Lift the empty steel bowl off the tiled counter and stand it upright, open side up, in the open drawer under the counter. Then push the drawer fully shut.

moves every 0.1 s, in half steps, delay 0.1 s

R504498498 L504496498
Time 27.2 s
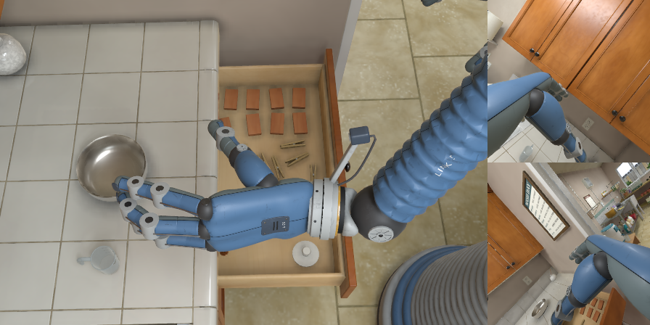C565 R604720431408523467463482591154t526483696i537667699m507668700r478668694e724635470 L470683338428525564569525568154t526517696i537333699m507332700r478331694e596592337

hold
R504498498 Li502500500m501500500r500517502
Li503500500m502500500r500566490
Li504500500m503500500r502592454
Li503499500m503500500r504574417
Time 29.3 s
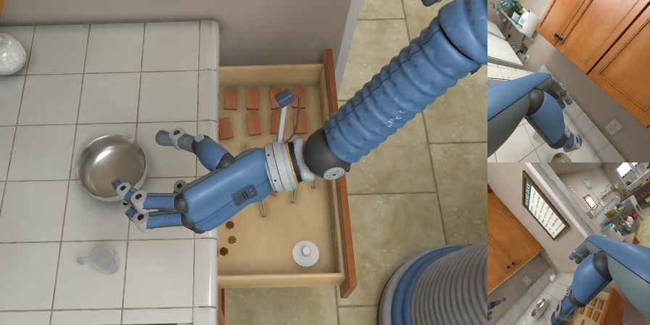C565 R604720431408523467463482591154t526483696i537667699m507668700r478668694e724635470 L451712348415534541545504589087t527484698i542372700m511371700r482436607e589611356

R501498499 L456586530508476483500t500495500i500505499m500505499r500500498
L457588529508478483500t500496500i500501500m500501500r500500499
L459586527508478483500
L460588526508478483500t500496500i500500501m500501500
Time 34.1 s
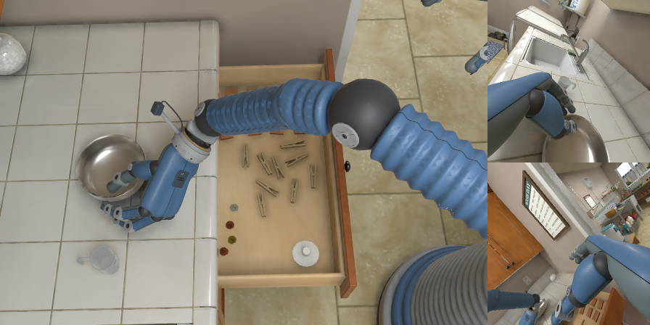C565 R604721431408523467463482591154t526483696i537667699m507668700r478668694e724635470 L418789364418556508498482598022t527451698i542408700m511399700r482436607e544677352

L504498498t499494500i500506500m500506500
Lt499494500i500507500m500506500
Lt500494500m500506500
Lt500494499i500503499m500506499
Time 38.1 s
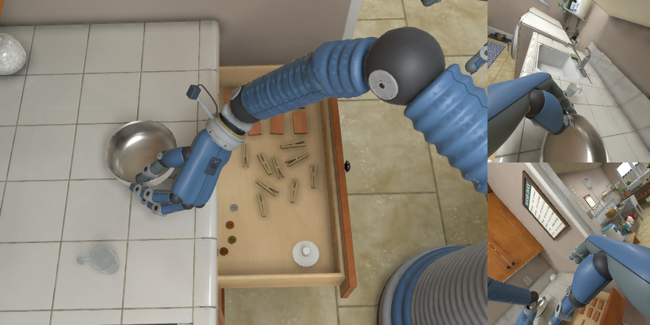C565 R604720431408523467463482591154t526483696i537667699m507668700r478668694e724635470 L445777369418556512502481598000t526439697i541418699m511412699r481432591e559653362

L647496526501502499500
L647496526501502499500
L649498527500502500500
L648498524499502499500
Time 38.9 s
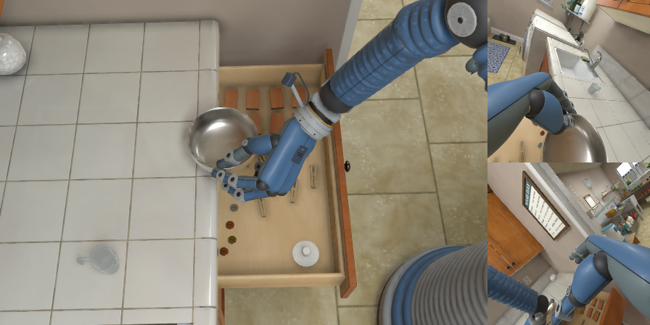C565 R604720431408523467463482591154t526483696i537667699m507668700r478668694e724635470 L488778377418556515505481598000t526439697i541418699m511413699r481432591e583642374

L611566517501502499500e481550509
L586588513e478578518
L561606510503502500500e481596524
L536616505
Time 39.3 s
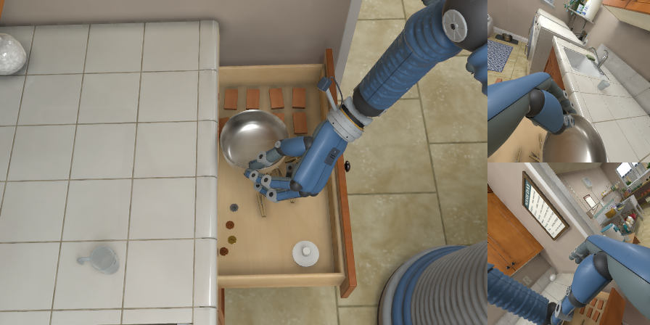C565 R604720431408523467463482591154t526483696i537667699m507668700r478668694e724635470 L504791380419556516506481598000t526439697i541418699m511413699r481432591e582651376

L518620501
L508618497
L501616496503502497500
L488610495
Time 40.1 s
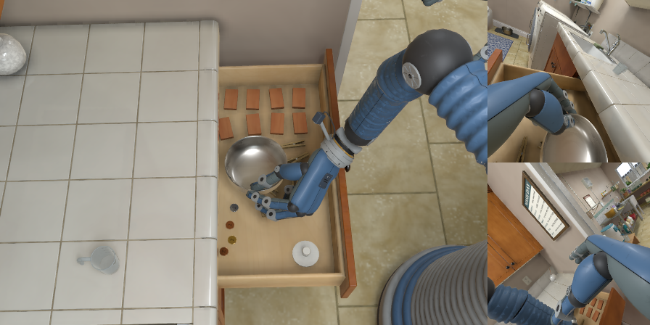C565 R604721431408523467463482591154t526483696i537667699m507668700r478668694e724635470 L499825380418555516506481598000t526439697i541418699m511412699r481432591e576685378

L418532495e459554474
L416526497e459548471
L415524496e455552467
L418524495e459556468
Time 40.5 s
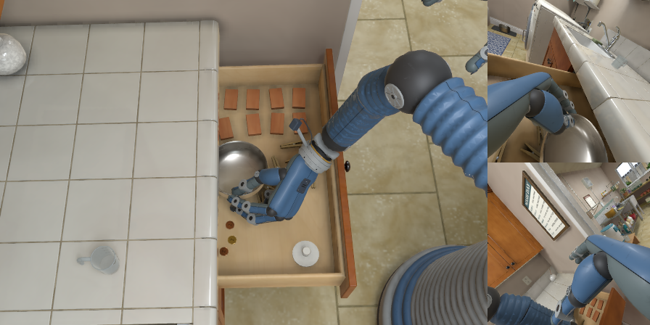C565 R604721431408523467463482591154t526483696i537667699m507668700r478668694e724635470 L484832380419556516506481598000t526439697i541418699m511412699r481432591e570692374

L423526495
L439528496
L455530497
L474530498
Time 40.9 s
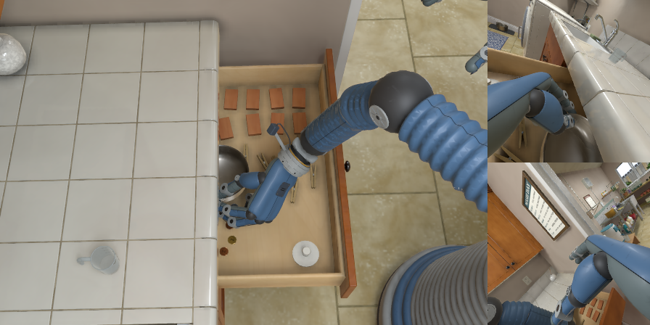C565 R604721431408523467463482591154t526483696i537667699m507668700r478668694e724635470 L475837380419556516506481598000t526439697i541418699m511412699r481432591e565700370

L489526498
L497516497
hold
hold
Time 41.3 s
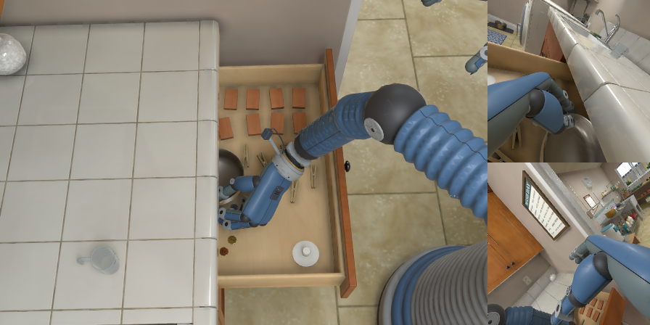C565 R604721431408523467463482591154t526483696i537667699m507668700r478668694e724635470 L473841380419556517507480598000t526439697i541418699m511413699r481432591e565705368

hold
hold
hold
L501498499
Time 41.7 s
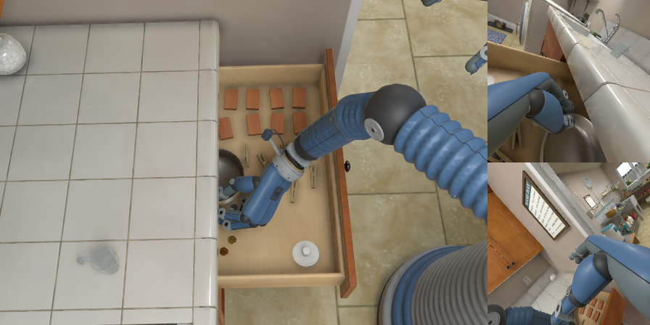C565 R604721431408523467463482591154t526483696i537667699m507668700r478668694e724635470 L473841380419556517507480598000t526439697i541418699m511413699r481432591e565705368

hold
L500498497
hold
L501496499
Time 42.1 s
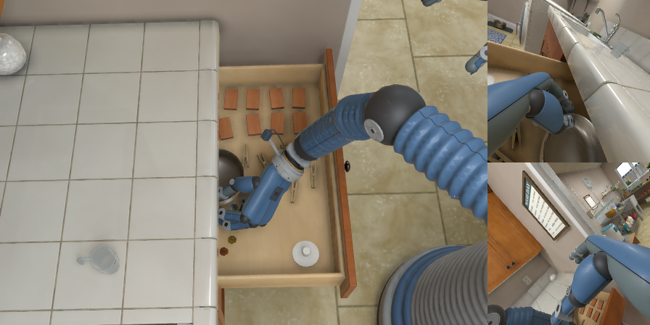C565 R604721431408523467463482591154t526483696i537667699m507668700r478668694e724635470 L473841380419556517507480598000t526439697i541418699m511413699r481432591e564705368

hold
hold
L503496500500500500500t502488496i499506498m499506497
Lt499500500i500501500m500501500
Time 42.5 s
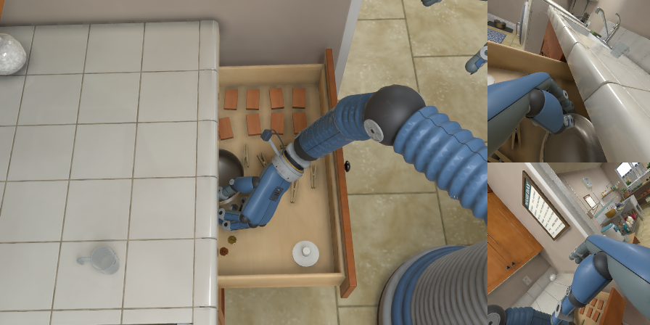C565 R604721431408523467463482591154t526483696i537667699m507668700r478668694e724635470 L473841380419556517507480598000t526439697i541418699m511412699r481432591e564705368

Lt500501500i500499500m500499500
L503492497t500502500i500497500m500497500
L510480498t500503499i500495500m500496499
L518464498t501508500i500491500m500492500r500501504
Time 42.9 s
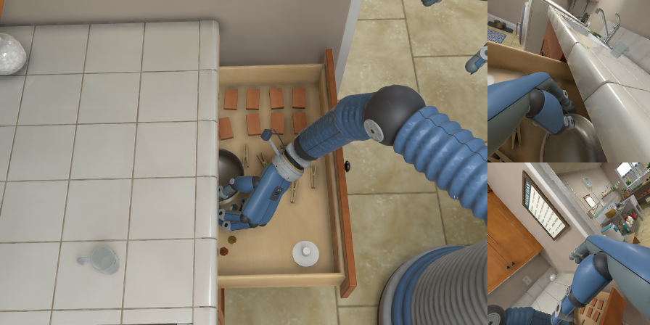C565 R604721431408523467463482591154t526483696i537667699m507668700r478668694e724635470 L473840380419556517507480598004t525442697i541415699m511409699r481432591e564705368

L531450499t501514500i500482500m500487500r500502508
L540442498t501509501m500490501r500502508
L552438499r500501508
L567436501r500502507
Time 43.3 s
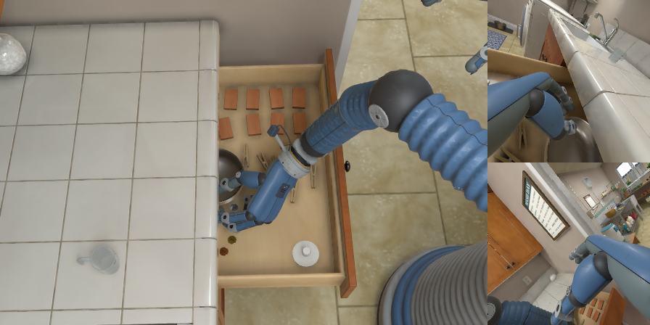C565 R604721431408523467463482591154t526483696i537667699m507668700r478668694e724635470 L478833380419556518507480598031t526454698i541397699m511397699r482434600e566694371

L581428500m500499500r500501506e535430529
Re500502500 L584418500e541420529
L565396500e534404520
L544376499e523390507
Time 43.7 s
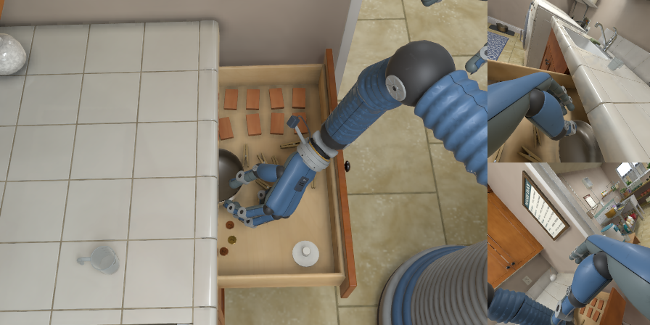C565 R604721431408523467463482591154t526483696i537667699m507668700r478668694e724635470 L491821380419556518508480598031t526454698i541397699m511396699r482435606e572679376

L534364493499496499500e515378495
L539368481497496497500
L565402462494492495500
L592438446493490493500
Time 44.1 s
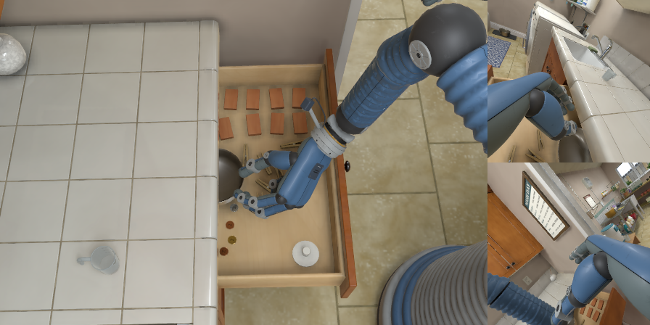C565 R604721431408523467463482591154t526483696i537667699m507668700r478668694e724635470 L499799377421559516506481598032t527454698i541397699m511396699r482435606e576658375

L613472435491488492500
L624492432491488489500
L626502430491488489500e523492510
L627506429491488489500
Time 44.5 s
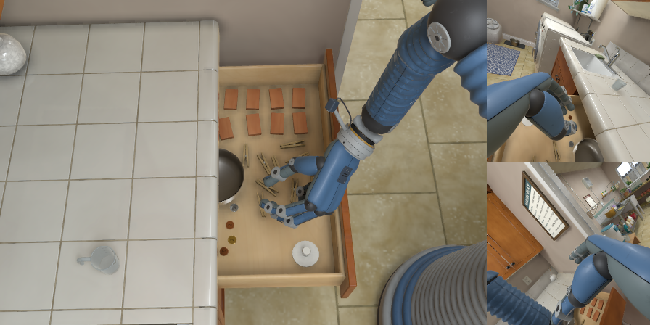C565 R604721431408523467463482591154t526483696i537667699m507668700r478668694e724635470 L516798367423563510500484599032t526454698i541397699m511396699r482435606e580651375

L627508429491488489500
L628508427490488488500e497506500
L628510427491488486500e476514491
L627514426491488486500e476520494
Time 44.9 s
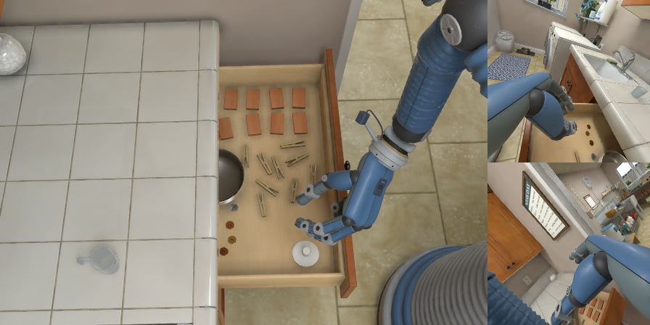C565 R604721431408523467463482591154t526483696i537667699m507668700r478668694e724635470 L539800354427568502493490599032t527454698i541397699m511396699r482435606e582650376

L625520427492488488500
L623528428492488488500
L621540429491488486500
L617554431491490486500
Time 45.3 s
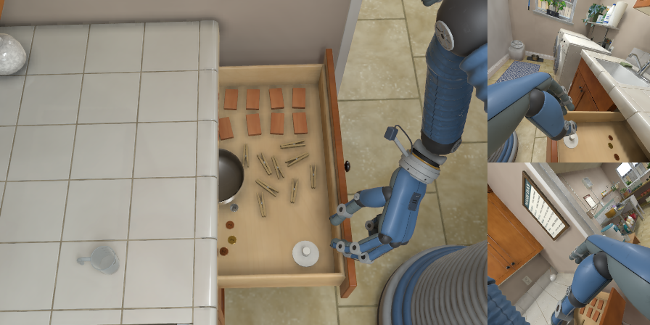C565 R604721431408523467463482591154t526483696i537667699m507668700r478668694e724635470 L556803344431572496487494599032t527454698i541397699m511396699r482435606e583654378

L606574437492490488500e469600507
L591590442494490489500e466620504
L567606453495492490500
L544614464497494492500
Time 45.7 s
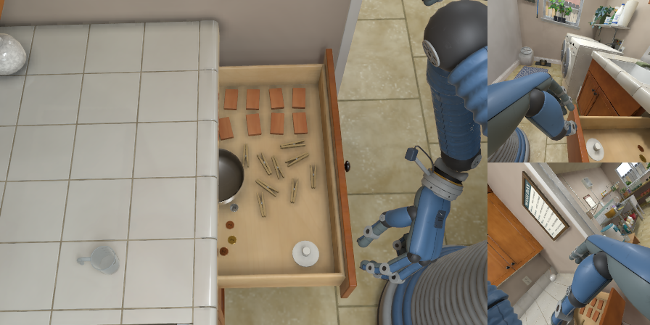C565 R604721431408523467463482591154t526483696i537667699m507668700r478668694e724635470 L572819334435575489482499598032t526454698i541397699m511396699r482435606e580671380

L522602476
L509582487
L503552494
hold
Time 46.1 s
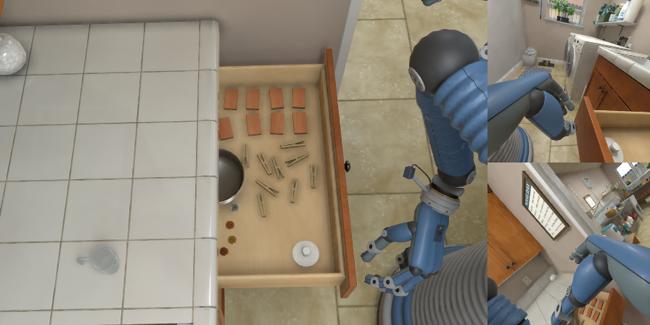C565 R604721431408523467463482591154t526483696i537667699m507668700r478668694e724635470 L574832332436576487481500598032t526454698i541397699m511396699r482435606e581686381

hold
hold
hold
L500498497
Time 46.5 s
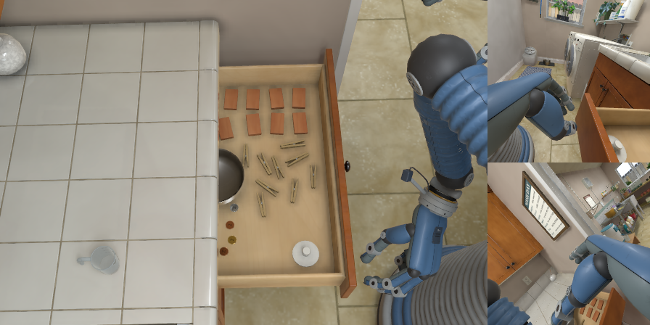C565 R604721431408523467463482591154t526483696i537667699m507668700r478668694e724635470 L574833332437576488481500598032t527454698i541397699m511396699r482435606e580687380

hold
L498500496
hold
hold
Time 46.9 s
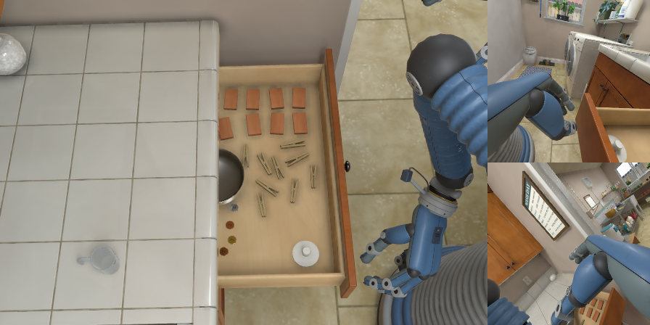C565 R604721431408523467463482591154t526483696i537667699m507668700r478668694e724635470 L574833332437577488481500598032t527454698i541397699m511396699r482435606e580687380

hold
hold
L484498499
L469498504
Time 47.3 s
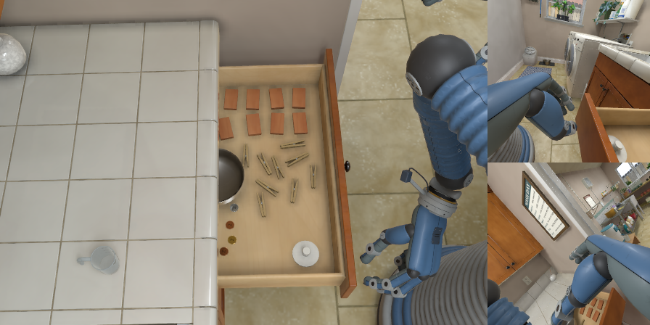C565 R604721431408523467463482591154t526483696i537667699m507668700r478668694e724635470 L573833332437577488481500598032t526454698i541397699m511396699r482435606e580687380

L451498507
L439500507499500501500
L421500504499504504500
L405500500499506510500
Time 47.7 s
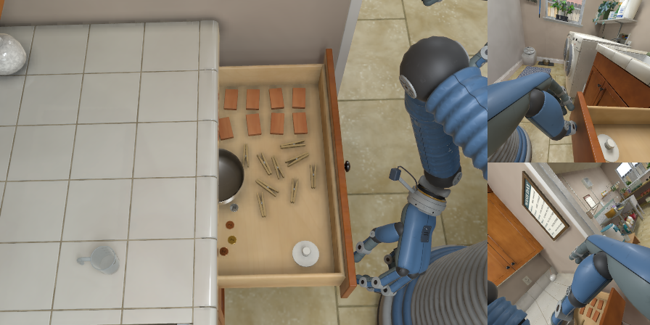C565 R604721431408523467463482591154t526483696i537667699m507668700r478668694e724635470 L565833333437576487481500598032t526454698i541396699m511396699r482435606e576686378

L385500498499510513500t500501500
L379500496501510514500i501501500
L375500495501510514500
L375500495499510516500
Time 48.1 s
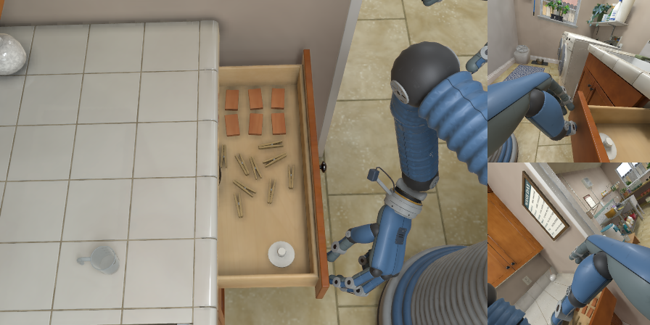C565 R604721431408523467463482591154t526483696i537667699m507668700r478668694e724635470 L546834333431572490485499599033t526454698i542395700m511396699r482435606e572686376

L376500493498510514500i501502500
L378500494498510514500
L378500494498510514500e482524487
L378500494498510514500e482522487
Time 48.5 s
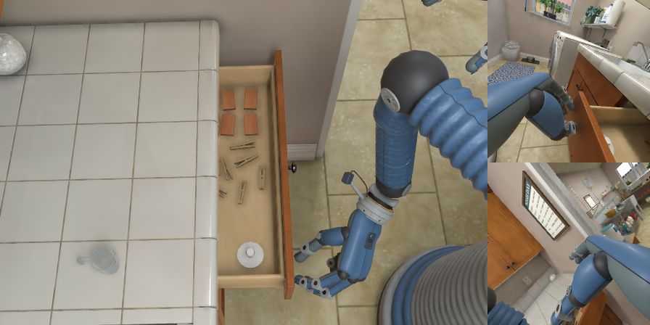C565 R604721431408523467463482591154t526483696i537667699m507668700r478668694e724635470 L526834333426566493490500599032t526454698i542397700m511396699r482435606e568689373

L378500494501510514500
L379500496501510514500
L381498494499510513500i499500500
L384498497499510513500
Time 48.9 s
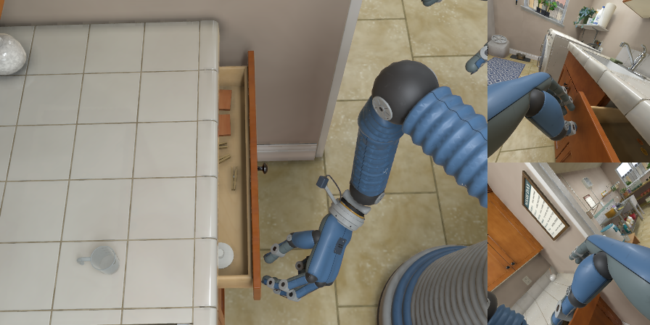C565 R604720431408523467463482591154t526483696i537667699m507668700r478668694e724635470 L507834333421561496495500600032t526454698i542397700m511396699r482435606e565693371

L391498495
L398498496500506506500i500500501
L416496497
L433496496
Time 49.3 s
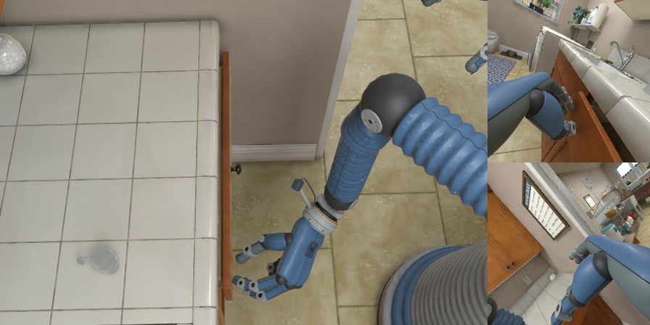C565 R604721431408523467463482591154t526483696i537667699m507668700r478668694e724635470 L489834332418557498498500600032t526454698i541397700m511396699r482435606e560696366

L449496497
L459496498
L464496497i501499499
L469496499
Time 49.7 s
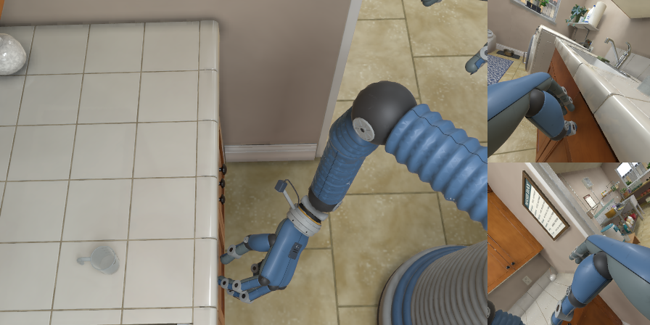C565 R604721431408523467463482591154t526483696i537667699m507668700r478668694e724635470 L482834332418557498498500600032t526454698i541397700m511396699r482435606e557696364

L477496498
Li500499500
hold
Li501498501
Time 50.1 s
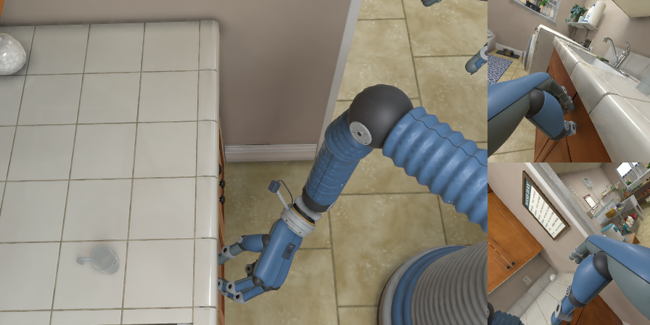C565 R604720431408523467463482591154t526483696i537667699m507668700r478668694e724635470 L479834332418557498498500600032t526454698i541398699m511396699r482435606e556696363

Li501497501
hold
L506494500t500509500i501487501m500491500
L525492499500500500500t500514500i501481501m500486500e512502511
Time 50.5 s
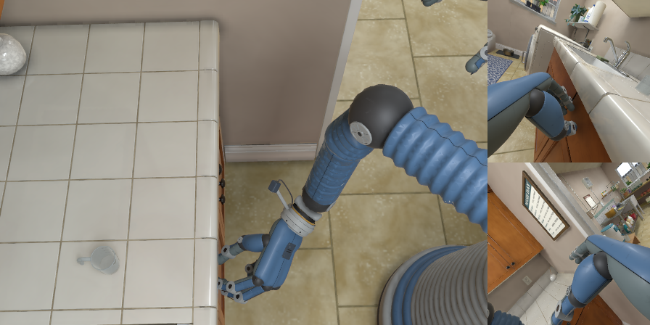C565 R604721431408523467463482591154t526483696i537667699m507668700r478668694e724635470 L479834332418557498498500600043t526460698i542391700m511391699r482435606e556696363

L552488496i501478500e521496519
L582486496i500490500e531490528
L600480499i499502500e541484535
L612478502i499506500
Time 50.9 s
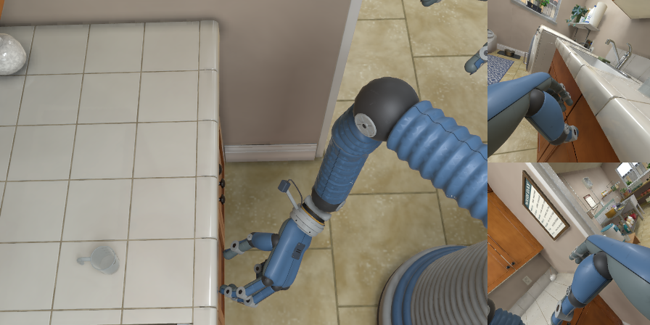C565 R604721431408523467463482591154t526483696i537667699m507668700r478668694e724635470 L489833332418558499498500600062t526468698i542377700m511382699r482435606e560694367

L606476502
R503498500 L594480501i500502500
L568486500
hold
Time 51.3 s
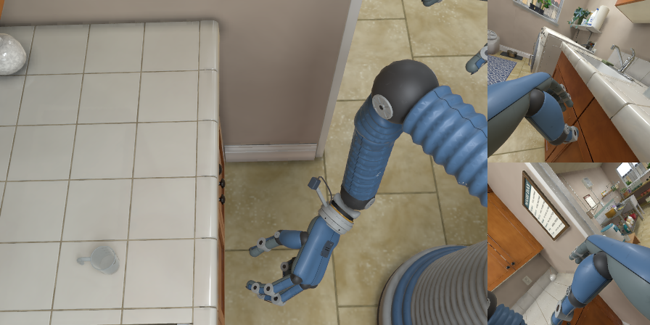C565 R604721431408523467463482591154t526483696i537667699m507668700r478668694e724635470 L505829332418558499498500600061t526469698i542382700m511382699r482435606e567691372

L518496498
hold
hold
L501496499
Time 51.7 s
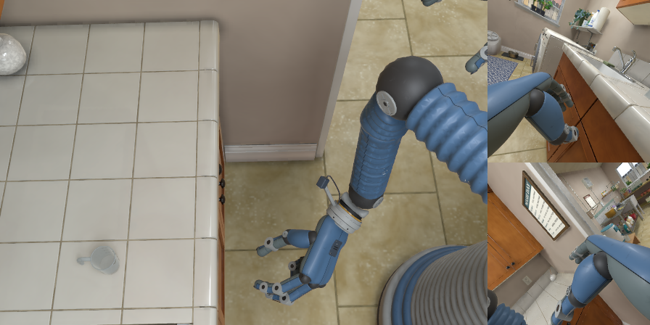C565 R604720431408523467463482591154t526483696i537667699m507668700r478668694e724635470 L507829332418557498498500600061t526469698i542382700m511382699r482435606e567691373

hold
hold
hold
L503496500
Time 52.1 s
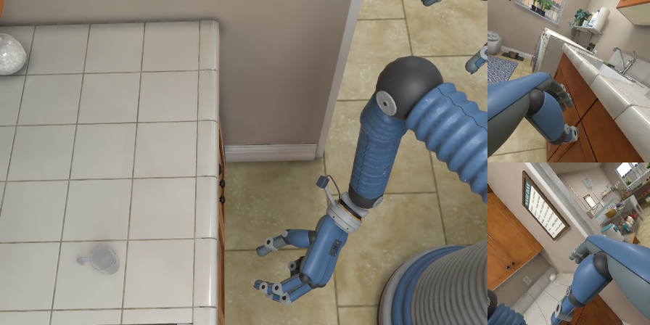C565 R604720431408523467463482591154t526483696i537667699m507668700r478668694e724635470 L507829332418557498498500600061t526469698i542382700m511382699r482435606e567690373

hold
hold
hold
hold
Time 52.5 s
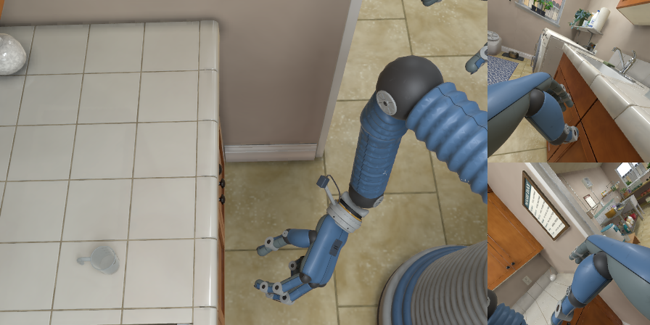C565 R604720431408523467463482591154t526483696i537667699m507668700r478668694e724635470 L507829332418557498498500600061t526469698i542382700m511382699r482435606e567690373

hold
hold
hold
hold
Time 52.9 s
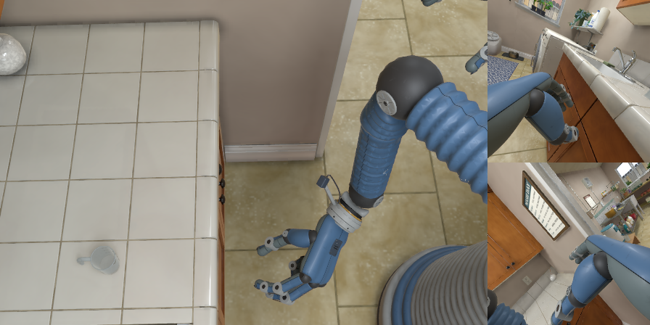C565 R604720431408523467463482591154t526483696i537667699m507668700r478668694e724635470 L507829332418557498498500600061t526469698i542382700m511382699r482435606e567690373

hold
hold
hold
hold
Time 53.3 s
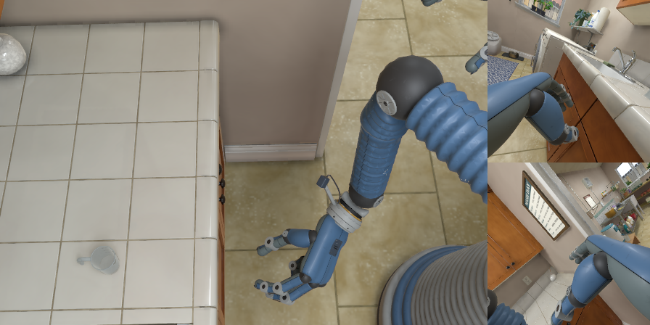C565 R604720431408523467463482591154t526483696i537667699m507668700r478668694e724635470 L507829332418557498498500600061t526469698i542382700m511382699r482435606e567690373

hold
hold
hold
hold
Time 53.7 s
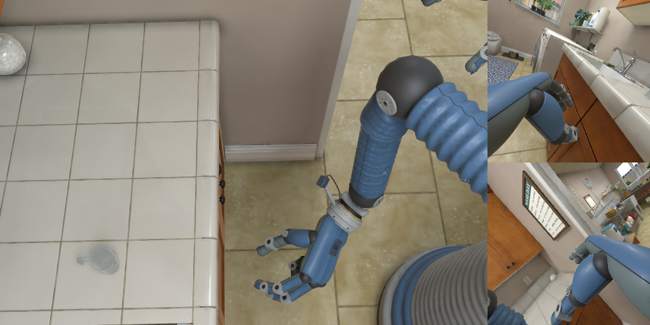C565 R604720431408523467463482591154t526483696i537667699m507668700r478668694e724635470 L507829332418557498498500600061t526469698i542382700m511382699r482435606e567690373

done
